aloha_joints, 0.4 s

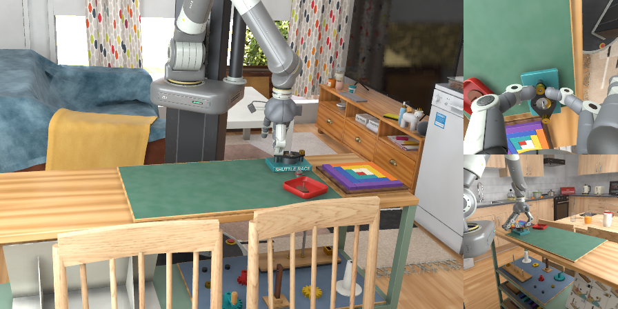R joints -32 28 31 116 -33 47 -135, 310 438 905, 1 0 -100, -95 -32 -1, 15, tips 0 -20 158, 30 124 157, 0 18 160, -30 125 157. Torso joints 743. Base. Camera 1933 750 1494, -90 -26 -35, -29 95 6
[-0.567, 0.484, 0.544, 2.017, -0.583, 0.826, -2.348, 0.10, 0.000, -0.020, 0.158, 0.030, 0.124, 0.157, 0.000, 0.018, 0.160, -0.030, 0.125, 0.157, 0.743, 0.000, 0.000, 0.000]

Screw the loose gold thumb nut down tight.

[-0.546, 0.494, 0.568, 2.012, -0.599, 0.837, -2.515, 0.00, 0.000, -0.018, 0.157, 0.030, 0.124, 0.158, 0.000, 0.013, 0.160, -0.030, 0.124, 0.158, 0.743, 0.000, 0.000, 0.000]
